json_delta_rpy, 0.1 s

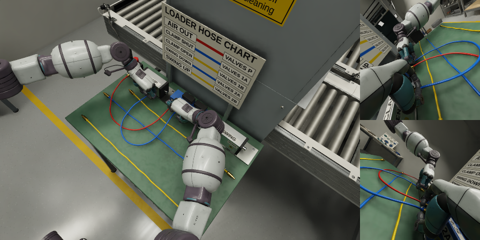R 884 8 892, 13 40 -91, 8 91 41, 8, tips 24 38 133, 26 79 135, 9 54 93. L 876 172 890, 12 -9 -99, -12 99 -11, 0, tips 25 -51 133, 29 -65 135, 9 -56 78. Base. Camera 461 -324 1746, 42 29 -86, 65 -76 6

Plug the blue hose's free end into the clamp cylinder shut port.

{"left": {"position": {"x": 2.5, "y": -2.4, "z": -0.4}}}
